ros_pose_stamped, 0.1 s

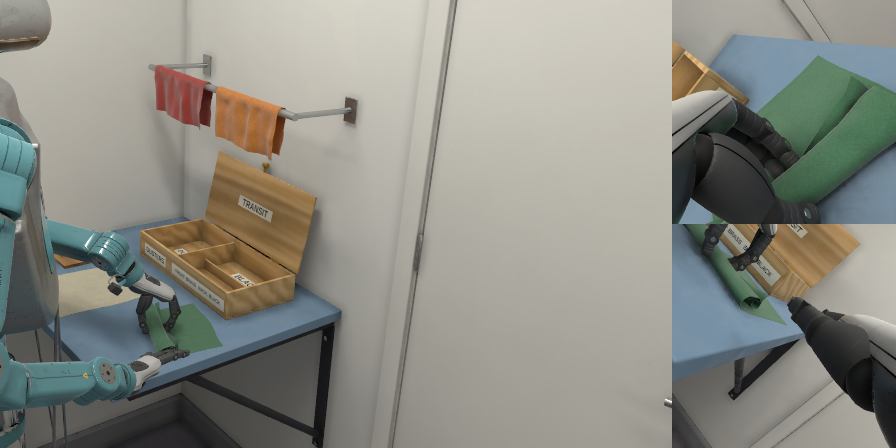R 296 -174 801, 34 22 -92, 77 50 40, 30, tips 55 104 74, 26 143 97, 4 154 102. L 377 64 818, 0 0 -100, -100 9 0, 33, tips 15 -18 125, 21 -66 126, 4 -66 125. Base. Camera -52 -1382 1675, 49 80 -36, 87 -49 9
right_pose: {position: {x: 0.2965, y: -0.1741, z: 0.8014}, orientation: {x: 0.465, y: 0.861, z: 0.179, w: 0.100}}
right_gripper: {position: 0.0296}
right_thumb: {thumb_x: 0.0553, thumb_y: 0.1040, thumb_z: 0.0744}
right_index: {index_x: 0.0265, index_y: 0.1435, index_z: 0.0971}
right_middle: {middle_x: 0.0043, middle_y: 0.1537, middle_z: 0.1017}
left_pose: {position: {x: 0.3770, y: 0.0638, z: 0.8184}, orientation: {x: 0.675, y: -0.737, z: 0.002, w: 0.002}}
left_gripper: {position: 0.0329}
left_thumb: {thumb_x: 0.0152, thumb_y: -0.0183, thumb_z: 0.1249}
left_index: {index_x: 0.0213, index_y: -0.0659, index_z: 0.1262}
left_middle: {middle_x: 0.0042, middle_y: -0.0665, middle_z: 0.1254}
base: {forward: 0.0000, left: 0.0000, turn_left: 0.000}

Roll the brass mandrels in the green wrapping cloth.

right_gripper: {position: 0.0298}
right_thumb: {thumb_x: 0.0551, thumb_y: 0.1038, thumb_z: 0.0750}
right_index: {index_x: 0.0264, index_y: 0.1434, index_z: 0.0971}
right_middle: {middle_x: 0.0044, middle_y: 0.1532, middle_z: 0.1026}
left_pose: {position: {x: 0.3740, y: 0.0644, z: 0.8174}, orientation: {x: 0.679, y: -0.734, z: -0.001, w: -0.002}}
left_gripper: {position: 0.0182}
left_thumb: {thumb_x: 0.0160, thumb_y: -0.0336, thumb_z: 0.1225}
left_index: {index_x: 0.0209, index_y: -0.0555, index_z: 0.1237}
left_middle: {middle_x: 0.0042, middle_y: -0.0634, middle_z: 0.1241}
base: {forward: 0.0000, left: 0.0000, turn_left: -0.001}
